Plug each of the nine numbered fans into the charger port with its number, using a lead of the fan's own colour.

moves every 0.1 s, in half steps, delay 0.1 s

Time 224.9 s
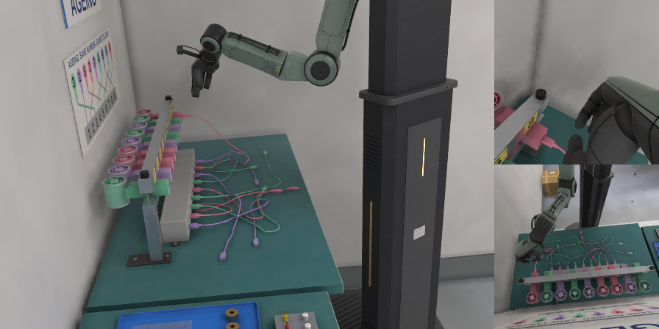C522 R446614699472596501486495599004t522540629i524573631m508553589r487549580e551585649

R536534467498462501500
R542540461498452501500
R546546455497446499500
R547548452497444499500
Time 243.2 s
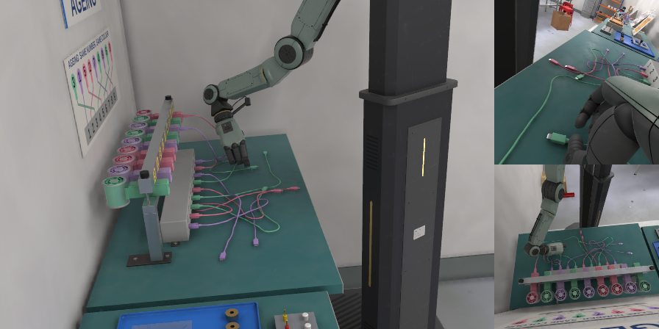C522 R487670674527596502510500401004t522540629i524573631m508552590r487549580e530574667

R499522503
R498516501
R500510500
R500504500
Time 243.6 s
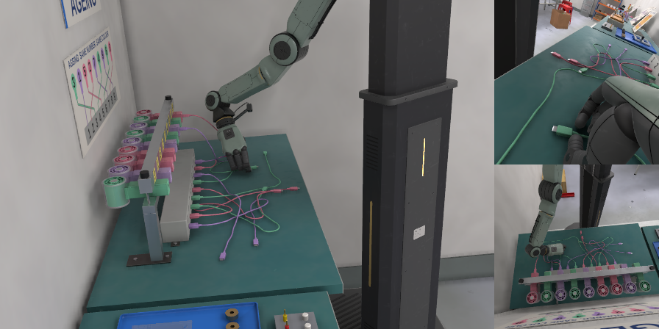C522 R487675674526596502510500400004t522540629i524573631m508552590r487549580e526572670

hold
hold
Rt499503500i500496500
Rt499504500i500495500
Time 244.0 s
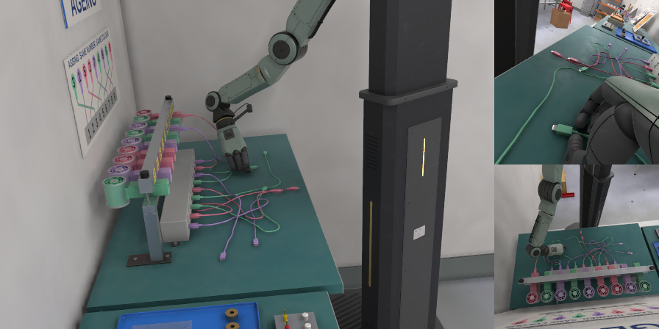C522 R487675675526597503510500400003t523540628i524573631m508552590r487549580e526572670

Ri500495500
Rt500503501i501495500
Rt500503501i501495500
Rt500498500i500499499
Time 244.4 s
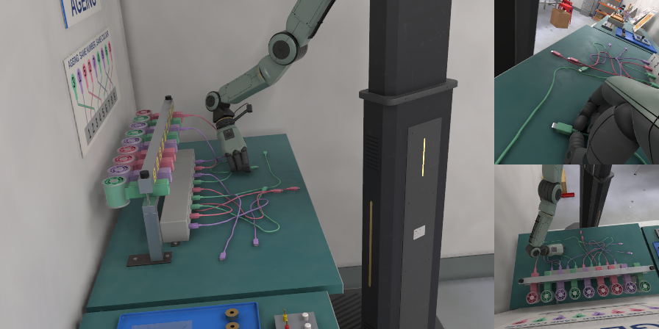C522 R487675675526597503510500400000t522544628i525567631m508552590r487549580e526572670

Rt500502499i500497498m500500499r500500499
Rm500500497r500500497
R502498499m500500496r500500496
R502492499t500502499m500500496
